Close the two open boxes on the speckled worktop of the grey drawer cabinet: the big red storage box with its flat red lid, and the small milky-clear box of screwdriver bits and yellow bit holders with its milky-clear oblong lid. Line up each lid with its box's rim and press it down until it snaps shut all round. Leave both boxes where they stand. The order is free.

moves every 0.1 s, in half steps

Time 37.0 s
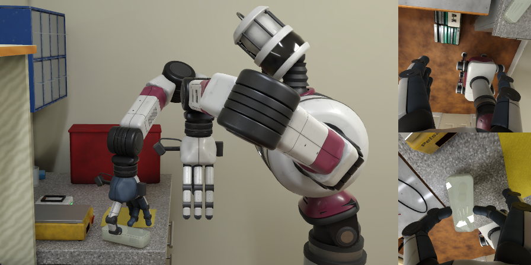C511 R455621540500600500541500591036t500468630i523577645m500522630r477578645e483531607 L500587501500600500497500600126t500576645i523426647m500426647r477426647e521525425

R500512500
hold
hold
Rt500510496m500486494
Rt500499500m500499500
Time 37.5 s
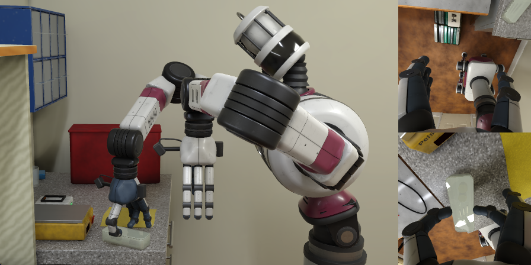C511 R455623540500600500541500591037t500468630i523577645m500523631r477578645e483532607 L500587501500600500497500600126t500576645i523426647m500426647r477426647e521525425

Rt500499501m500501500
Rt500497505m500503500
Rt500497506m500504500
Rt500492510i500507497m500511502r500507496
Rt500492508i500516492m500511504r500514492
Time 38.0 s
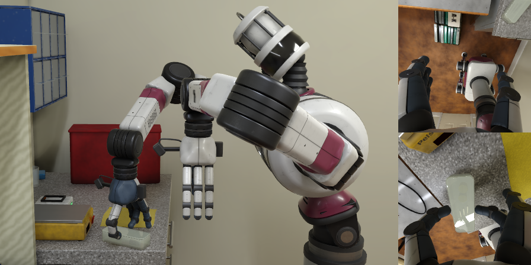C511 R455623540500600500541500591046t500464636i523579644m500527631r477579645e483532607 L500587501500600500497500600126t500576645i523426647m500426647r477426647e521525425

Rt500495504m500508504r500519488
Rt500500498i500515490r500515490
Rt500502495i500511492r500511492
R500492500t500503494i500508493r500506495e499504504
R500476500t500503495i500505496r500504497e502496508
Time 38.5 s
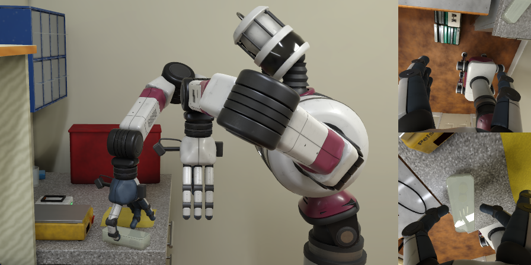C511 R455622540500600500541500591057t500461637i523600632m500535635r477601631e483532607 L500587501500600500497500600126t500576645i523426647m500426647r477426647e521525425

R502456500e504486509
R504436499r500503497e507478513
R515422501e511470516
R531414502e518458519
R543418500r500503497
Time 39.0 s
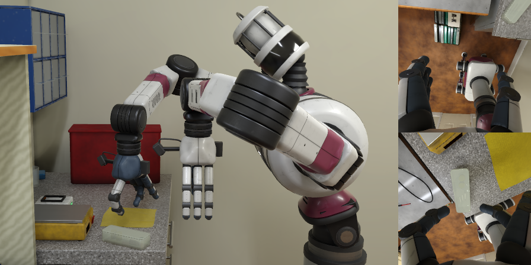C511 R458605540499600500541500591055t500463633i523603629m500535635r477600631e486525612 L500587501500600500497500600126t500576645i523426647m500426647r477426647e521525425

R545430501
R539446500
R531462500
R518478500
R506492501
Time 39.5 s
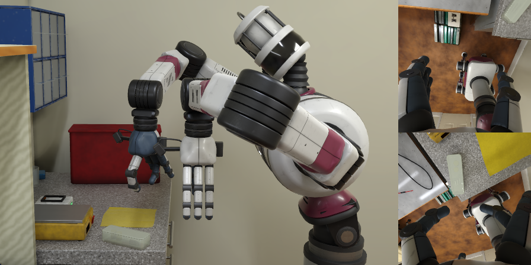C511 R467592540499600500541500591055t500463633i523603629m500535635r477600631e490516615 L500587501500600500497500600126t500576645i523426647m500426647r477426647e521525425

hold
hold
hold
hold
hold
